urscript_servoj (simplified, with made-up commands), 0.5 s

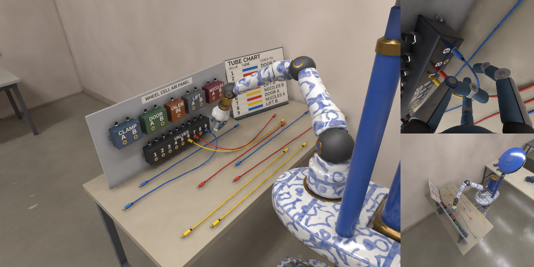R joints 45 58 56 87 118 -40 22, 684 -82 98, 42 6 -90, -90 -12 -43, 31, tips 0 28 102, 18 10 146, -18 10 147. Torso joints 577. Base. Camera -201 795 814, 65 -57 -51, -69 -71 -9
servoj([0.7845, 1.0109, 0.9829, 1.5240, 2.0546, -0.6903, 0.3877])
rq_move(199)
set_thumb([0.000, 0.028, 0.102])
set_index([0.018, 0.010, 0.146])
set_middle([-0.018, 0.010, 0.147])
set_torso([0.577])
set_base([0.000, 0.000, 0.0000])

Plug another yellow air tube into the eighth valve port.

servoj([0.7577, 0.6904, 0.7717, 1.8972, 1.8800, -0.4810, 1.0592])
rq_move(200)
set_base([0.000, 0.000, -0.0001])
